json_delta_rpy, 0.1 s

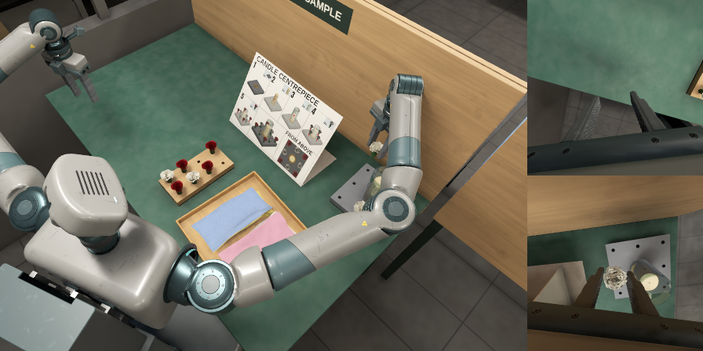R 693 -491 189, -1 1 -100, -65 -76 -1, 46. L 487 472 239, 0 0 -100, 0 -100 0, 61. Base. Camera -76 -408 1078, 50 20 -84, 39 -92 1

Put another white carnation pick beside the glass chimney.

{"right": {"position": {"x": -1.4, "y": -15.4, "z": -1.2}, "rotation": {"roll": 0.2, "pitch": -0.2, "yaw": 0.4}, "grip": 0.33}}
